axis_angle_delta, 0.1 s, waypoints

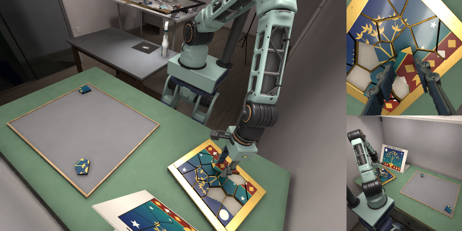R 369 367 76, 0 0 -100, -78 -62 0, 42. Base. Camera 754 327 628, -62 -33 -71, -56 82 11

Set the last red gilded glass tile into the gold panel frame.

position: -1.1 4.8 -0.7; rotation: 0.34 -0.36 -0.87 0.9; gripper: 3.7
base: 0.1 0.1 -0.1
